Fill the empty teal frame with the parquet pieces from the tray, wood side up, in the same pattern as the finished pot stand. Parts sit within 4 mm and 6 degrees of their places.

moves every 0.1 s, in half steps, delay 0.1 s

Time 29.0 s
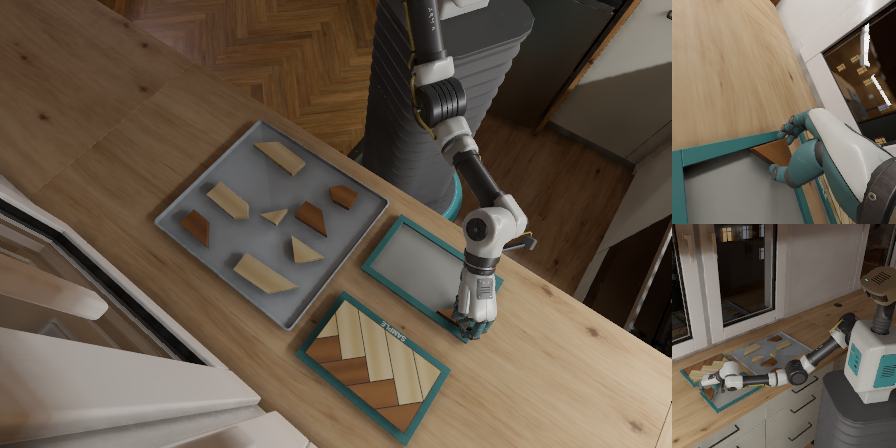C566 R568706285479596483513485402041t515517624i524573625m506573626r490542557l478542551e557663395

R501492496t500490500i499512500m500513500r500499502l500499501
R503494492t500487500i500516500m500516500r500499504l501498505
R502492488t500491500i500512500m500511500l500499503
R502492488t500496500i500505500r500497504l501498503
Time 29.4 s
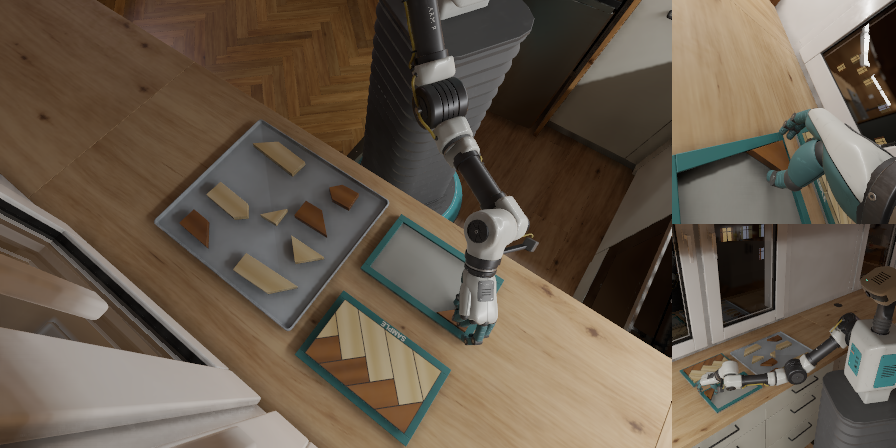C566 R568706283479596483513485402065t515507624i524586626m506587626r490541560l478540554e558662394

R501494492r500498504l501498503
R501496496
R501494498l500500502
R502494501r500500502l500500501
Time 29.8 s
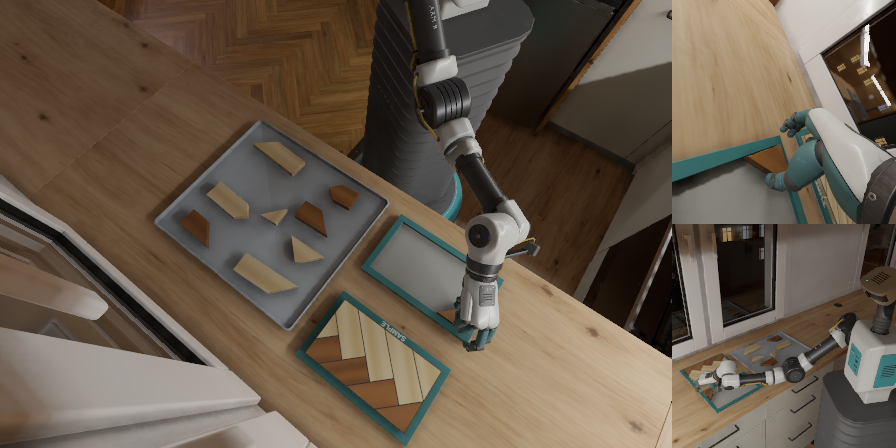C566 R568705281479596483513485402069t515504624i524589626m506589626r490539564l479538558e558659391

R499484502l500500501
R498466506t500501500r500501501l500500501
R480452514501506503500r500501501
R450450526503514503500l500501501
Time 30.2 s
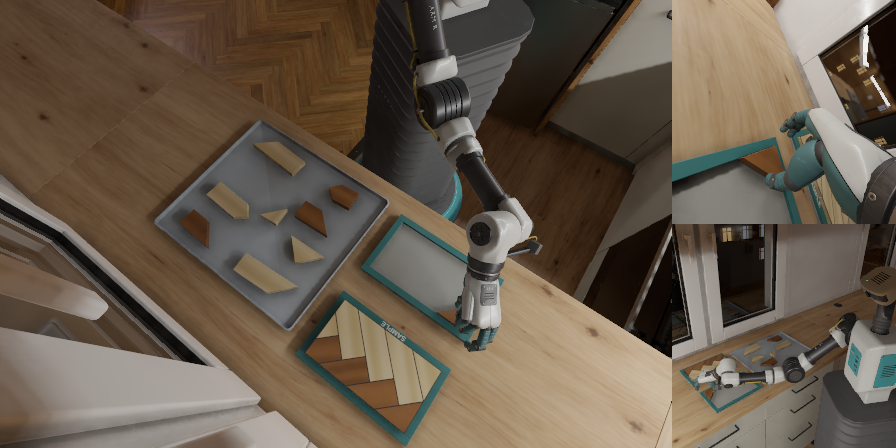C566 R568701281479596483512485402069t515505624i524589626m506589626r490540565l479538559e558659391

R420462539504520501500
R400478547504522501500
R395490549506524502500
R395494549506526502500
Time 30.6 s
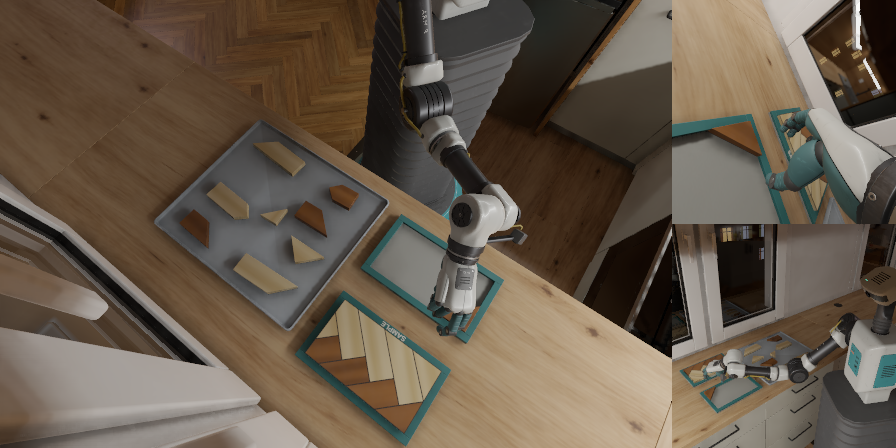C566 R552696289476596488500488401069t515505624i524589626m506589626r490540566l479539560e551665395

R397496550506526502500
R397496550506526502500
R396496547506526502500
R393496548506526502500
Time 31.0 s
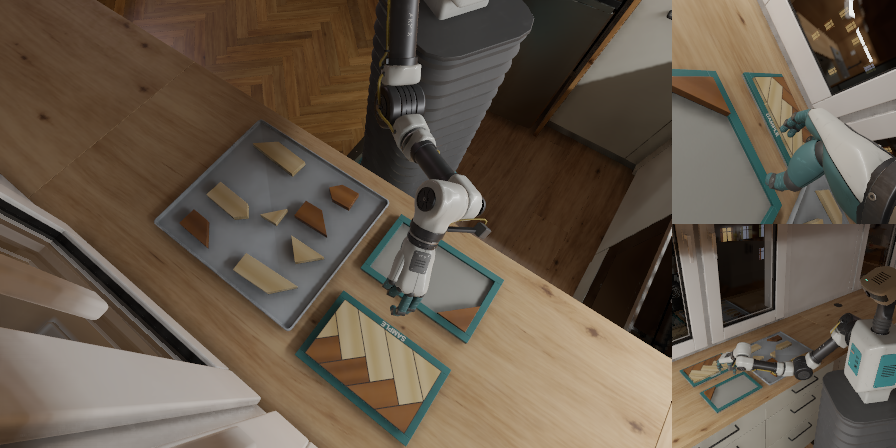C566 R528695300473596497480491402069t515505624i524589626m506589626r490540566l479539560e534672401

R395496549506526502500
R395496549506526500500
R395496549506526500500
R395496549506526500500
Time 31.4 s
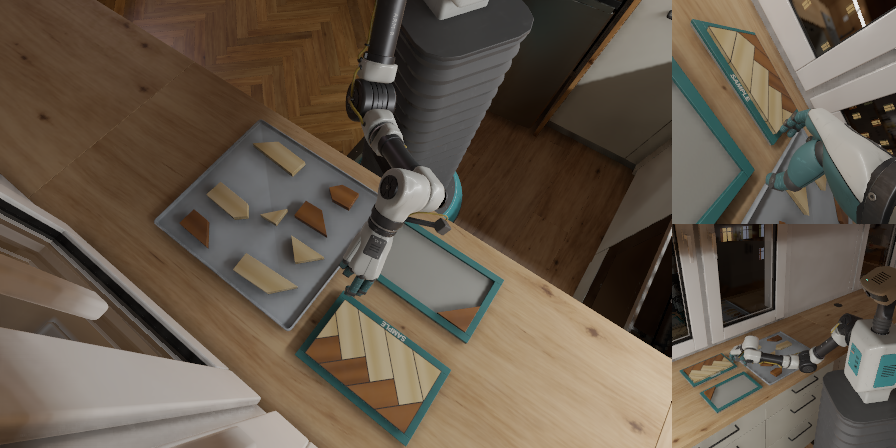C566 R509696308474596504465495407069t515505624i524589626m506589626r490540566l479539560e521672405

R397496548506526500500
R403498545506524500500
R415502541504520499500
R430506534504516501500
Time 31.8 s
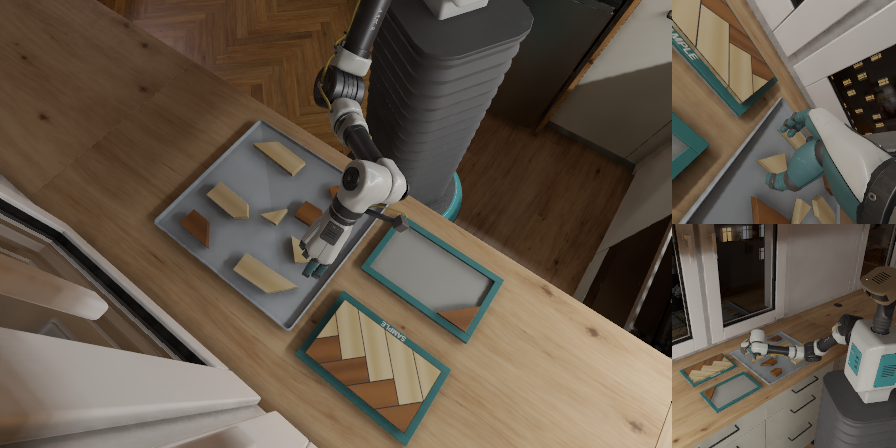C566 R489696318475596513450498414069t515505624i524589626m506589626r490540566l479539560e503668410

R449510524502514501500
R469512514502508501500
R484510509502504501500
R496508505
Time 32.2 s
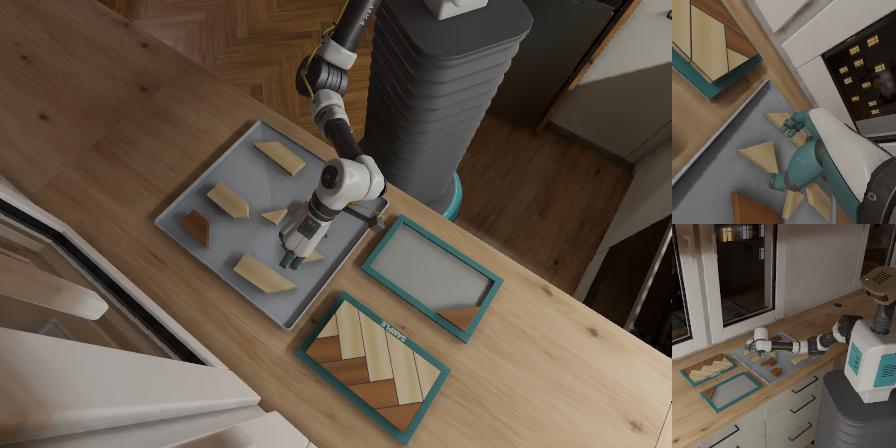C566 R480698322476596516443500418069t515505624i524589626m506589626r490540566l479539560e493664414

R501502503
hold
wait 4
R503496499
hold
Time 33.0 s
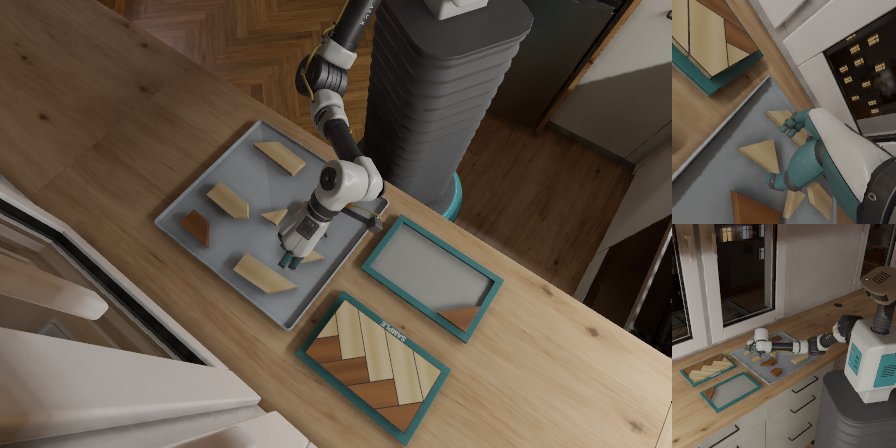C566 R479699322476596517443500418069t515505624i524589626m506589626r490540566l479539560e493664414

hold
hold
R504516501t500505500i500496500m500495500
R504534501497502501500
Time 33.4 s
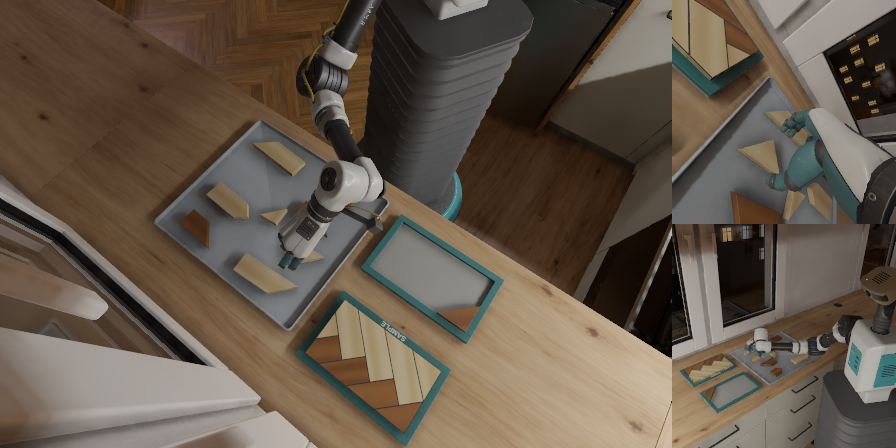C566 R480699322476596517443500418069t515505624i524589626m506589626r490540566l479539560e493665414

R504538501t500505500i500496500m500495500
R504528501t500504500i500495500m501495500
R502516501t500504500m501495500
R502508501t500504500i500495500m500495500
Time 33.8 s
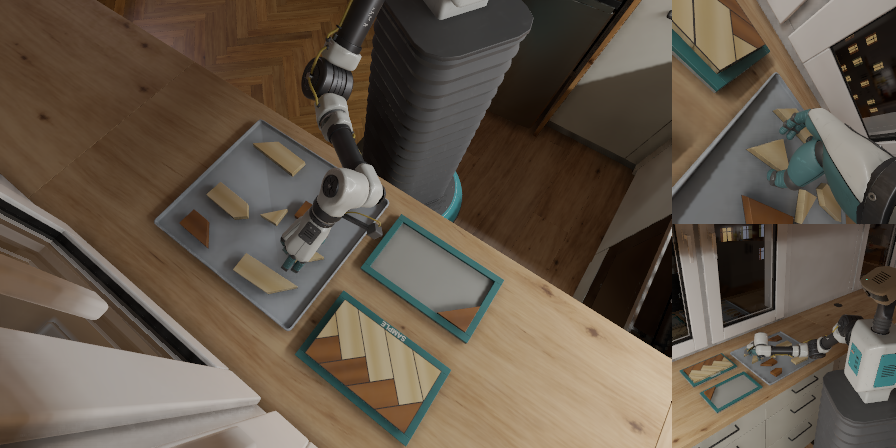C566 R480706322476596516442499419058t515511624i524584626m506583626r490540566l479539560e496667415

Rt500504500i500495500m500494500
Rt500504500i500495500m500494500
R501496503t500504500i500495500m500494500
Rt500504500i500495500m500494500
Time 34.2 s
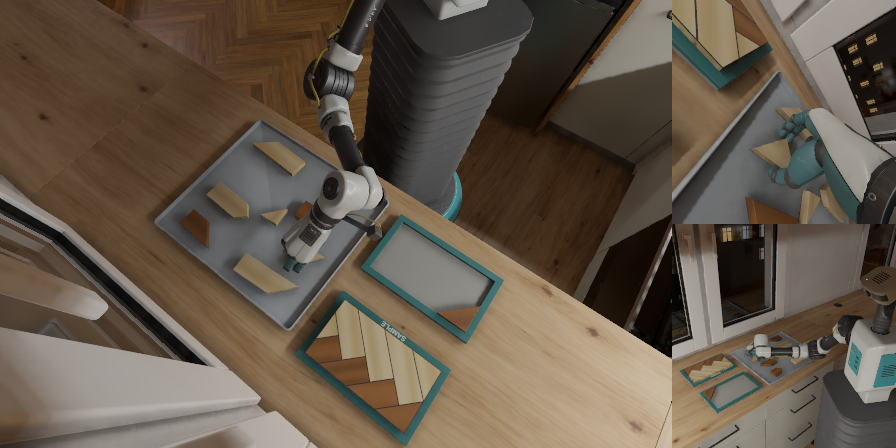C566 R480708322476596516442499419045t515516624i524577626m506575626r490540566l479539560e497668415

Rt500504500i500494500m500494500
Rt500499500i500494500m500499500
Rt500504500i500498500m500498499
Rt500510499i499498499m500497498r500500497l500500498
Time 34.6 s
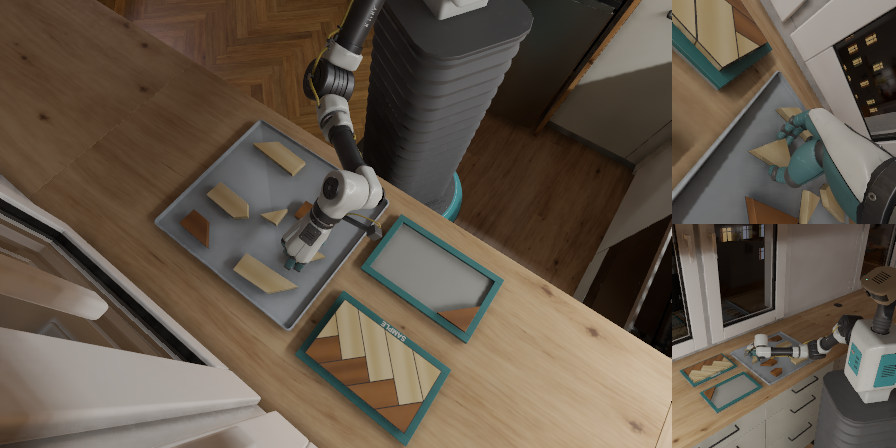C566 R480708322476596516442499419041t515516625i524572626m506571626r490540566l479539560e497668415

Ri499499499l501500497
Rt501507499r500500497
Rt501505499r500500497l501501498
R504484501l500500498
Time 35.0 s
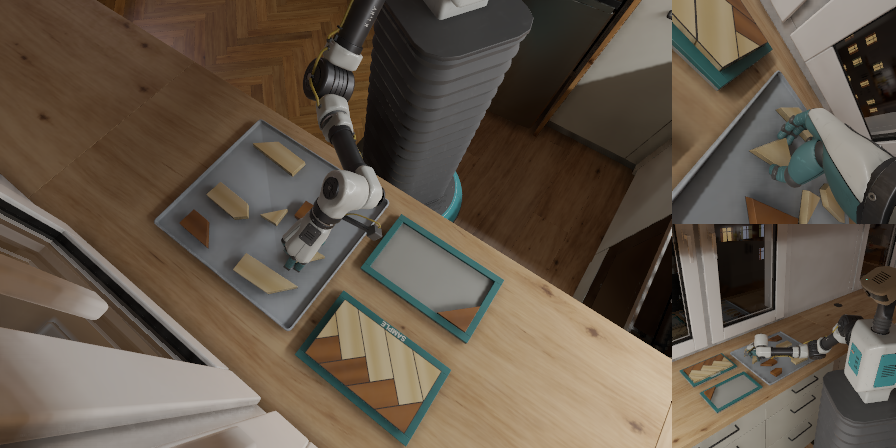C566 R480708322476596516442499419039t515518625i524573625m506572625r490540563l479539557e497668415

R504464501500498500500t500506499r500500497l500500498
R515446499499490502500l500500498
R537442497499478502500r499501498l500501498
R557454495500466500500
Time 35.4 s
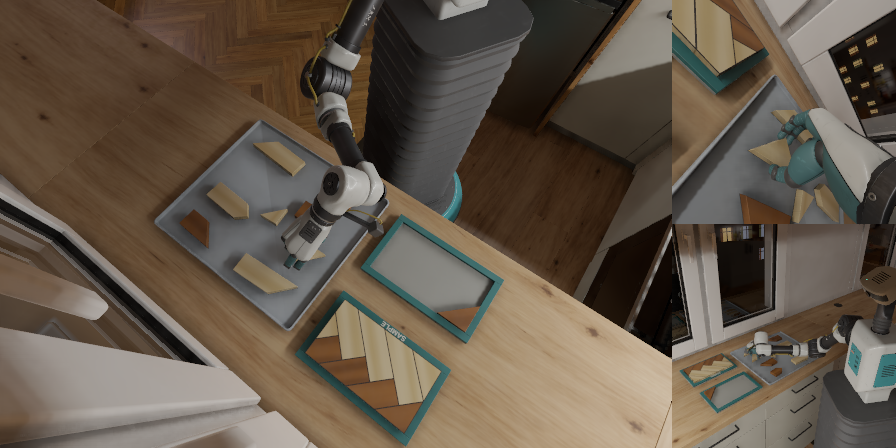C566 R481702322475596515444498417039t515518624i524573625m506571625r491540560l479540554e495666415

R566474494501460498500t500507499i500497499r500501498l500501499
R569488493500458500500r500501498l500501499
R571496492500458500500
R569498493500458500500m500496499r500501499l500500499
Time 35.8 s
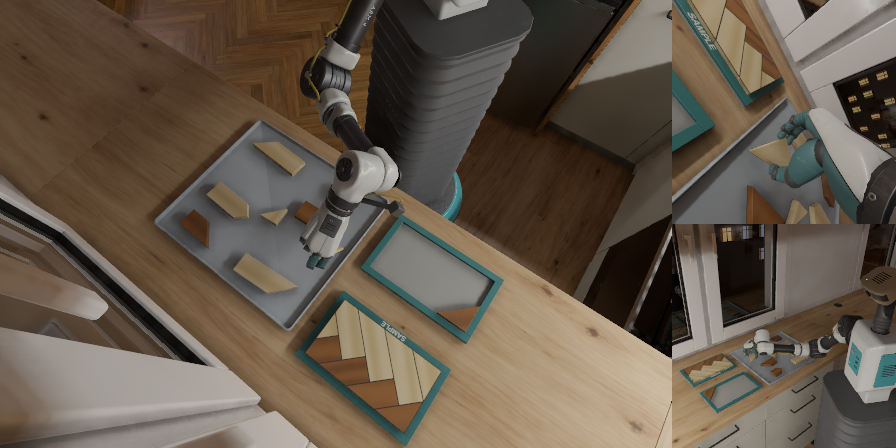C566 R494697320472596507470498405039t515518624i524573625m506571625r490541558l478541553e497668416

R569498493500458500500i499497500
R569496493500458500500
R569496493501458498500t500508499r500501499
R569496491501458498500
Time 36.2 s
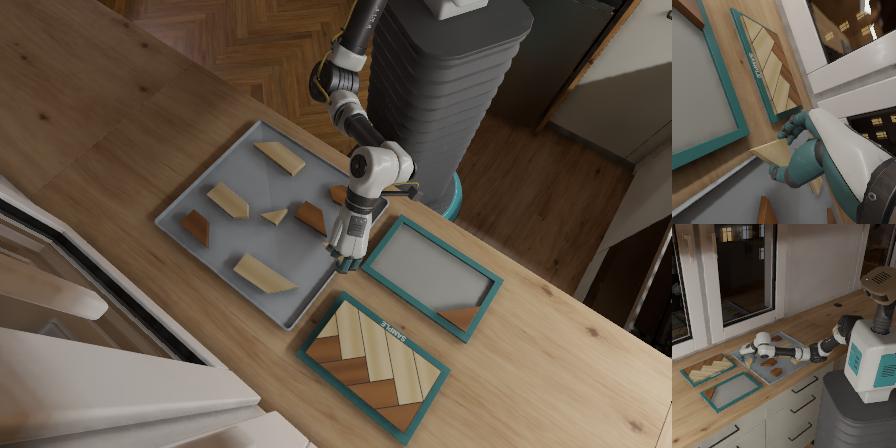C566 R506697318470596500495499400039t515518624i524573625m506571625r490542557l478541552e501671417

R569496493500458500500l500501499
R569496493498458499500
R569496493498458499500
R569496493500458500500
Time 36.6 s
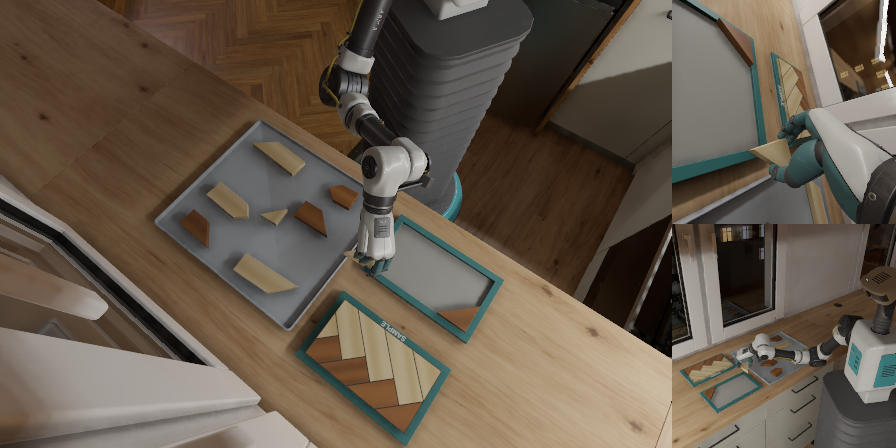C566 R521697315472596491527499404039t515518624i524573625m506571625r490543556l478542551e508674416

R567496492500458500500
R569498493501458498500
R567498492501458498500
R569496493500458500500
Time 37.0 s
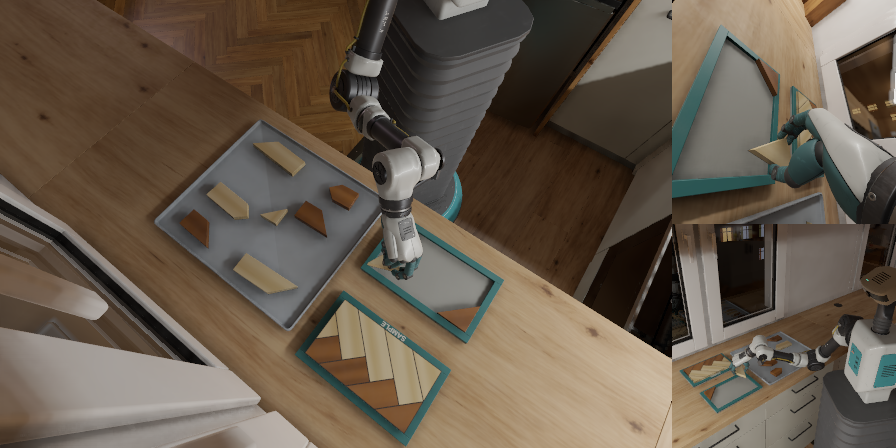C566 R534697313476596484553499416039t515518624i524573625m506571625r490543556l478542551e514675413

R567496492500458500500
R569496493500458500500
R567496492500458500500
R567496492500458500500
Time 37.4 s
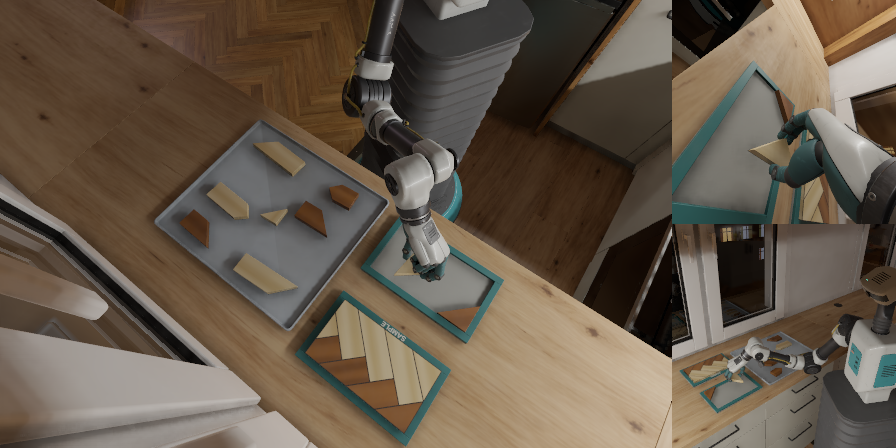C566 R546697311481596478573499432039t515518624i524573625m506571625r490543556l478542551e520675410

R567496492501458498500
R567496492501458498500
R564496494500458500500
R567496492498458499500
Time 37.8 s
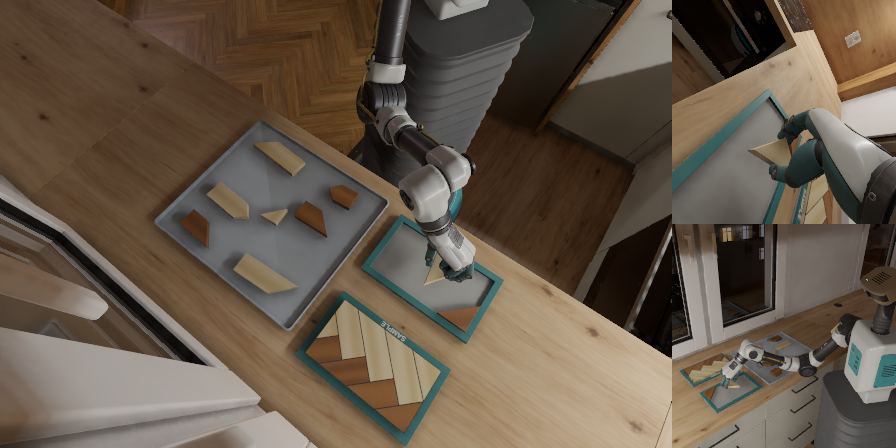C566 R561697309489596474591499459039t515518624i524573625m506571625r490543556l478542551e530672403

R567496492498458499500
R567496492500458500500
R562496493500460500500
R557498495500464500500
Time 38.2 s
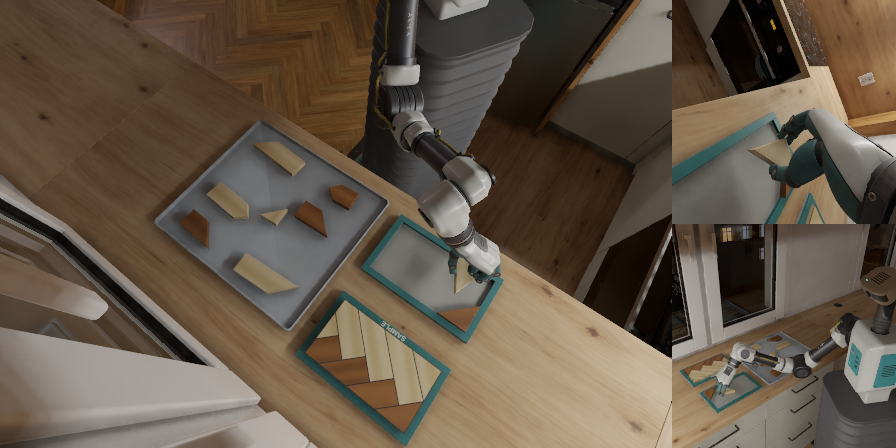C566 R572697307496596471599499483039t515518624i524573625m506571625r490543556l478542551e537669397

R546500496500470500500
R535502498500478500500
R524504498500486500500
R515506501500492500500t499508499r499500499
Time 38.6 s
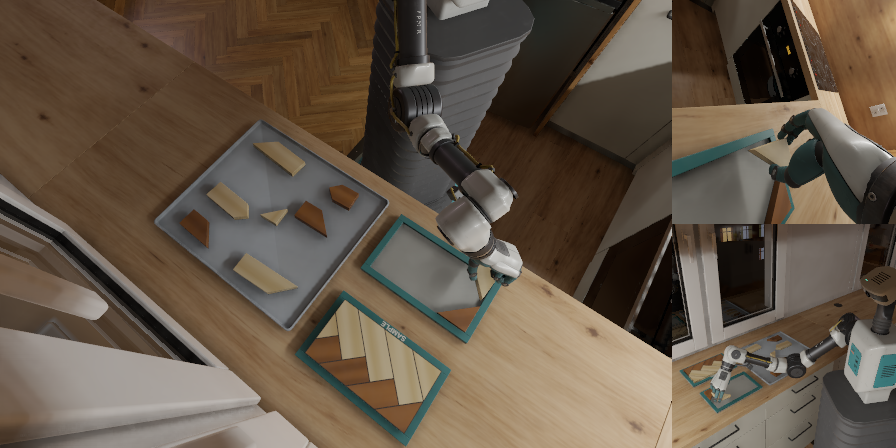C566 R583698305502596472600499506039t515518624i524573625m506571625r490543556l478542551e546663391

R508504503
R503502503
hold
hold
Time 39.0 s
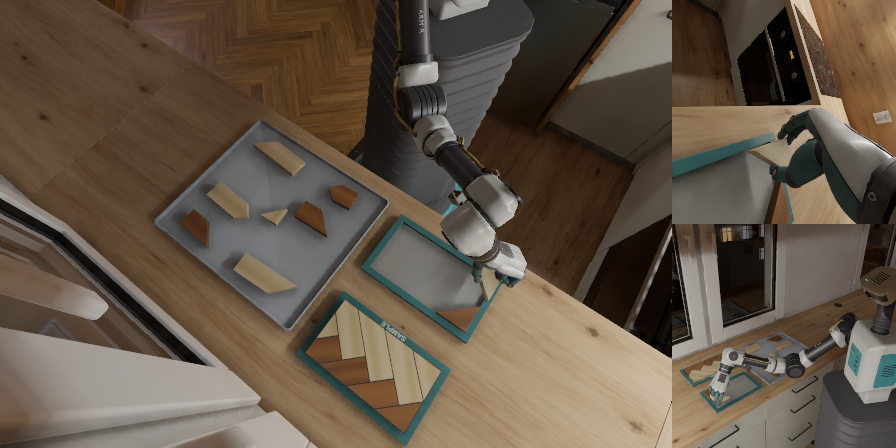C566 R584699305503596472600499508039t514518624i524573625m506571625r489543556l478542551e546662391

hold
hold
hold
R499496504
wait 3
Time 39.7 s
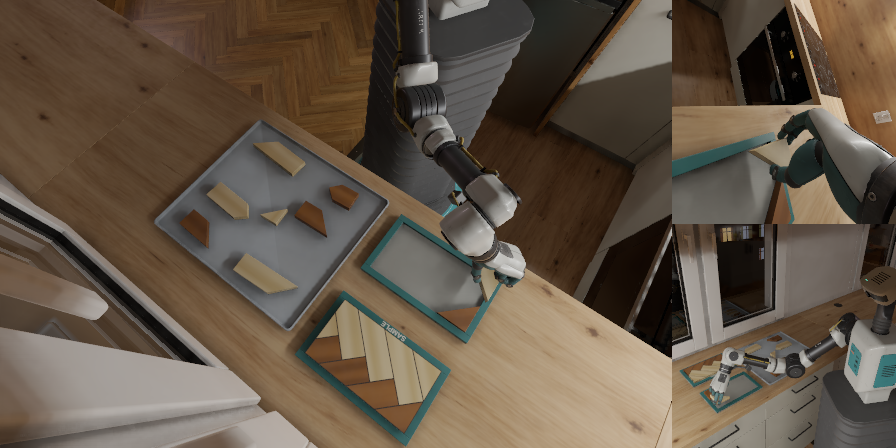C566 R584699305503596472600499508039t514518624i524573625m506572625r489543556l478542551e546662391

R496502501504498495500
R489510500508498490500
R487516500509500486500
R493516502506500483500
R495514502504500484500
